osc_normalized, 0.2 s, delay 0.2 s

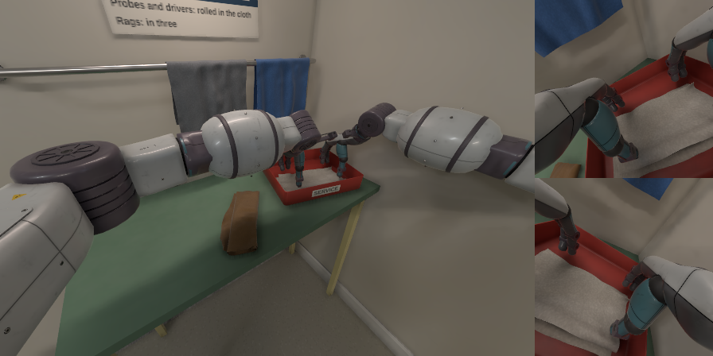R 859 -479 43, 3 5 -100, 100 4 3, 85, tips 21 4 153, 30 109 154, 6 110 154. L 847 -301 45, 5 -12 -99, -100 -4 -5, 93, tips 21 -2 153, 30 -115 155, 5 -115 154. Base. Head -17 33. Camera 266 -26 438, 80 -25 -54, -29 -96 0

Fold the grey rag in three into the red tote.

[-0.013, 0.034, 0.130, 0.000, 0.000, 0.000, 0.07, 0.001, 0.047, -0.002, 0.000, -0.039, 0.000, 0.000, -0.041, 0.000, -0.012, 0.033, 0.129, 0.002, 0.014, 0.001, -0.03, 0.000, -0.046, 0.000, 0.000, 0.041, 0.000, 0.000, 0.042, 0.000, 0.000, 0.000, 0.000, 0.000, 0.000]
